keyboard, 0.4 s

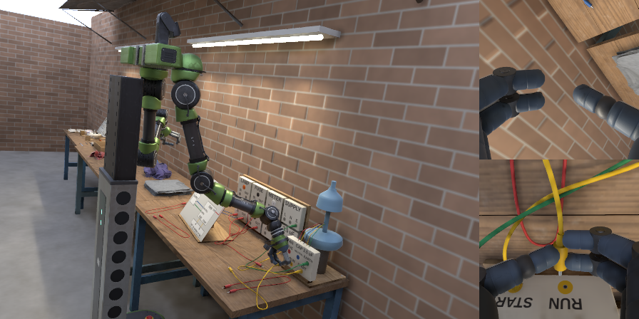R 283 750 1512, 15 99 5, -60 5 80, 2, tips 0 -8 126, 12 11 130, -12 11 130. L -362 388 2290, 64 66 39, -77 55 33, 24, tips 0 21 130, 12 -20 131, -12 -20 131. Base. Camera 808, 2 19 98, 99 -13 0

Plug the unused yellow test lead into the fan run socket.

R> d6 f6 w6 q1 j2 x2
